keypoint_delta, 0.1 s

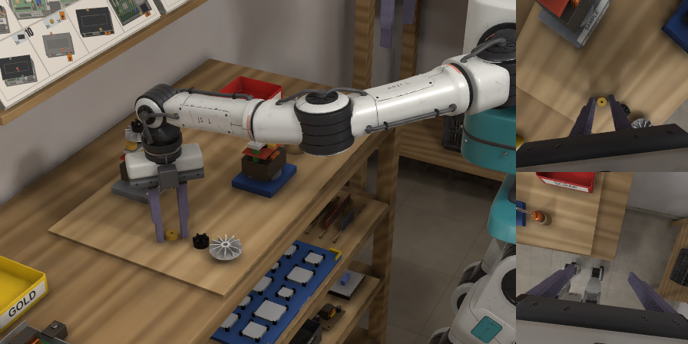R 283 750 1736, 0 100 0, 46 0 89, 128. L -182 931 1264, 1 100 0, 97 -1 25, 34. Base. Camera 955, -1 54 84, 100 3 0

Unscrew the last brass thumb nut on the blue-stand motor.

R500500500 L499478500493501498508501504 B500500500
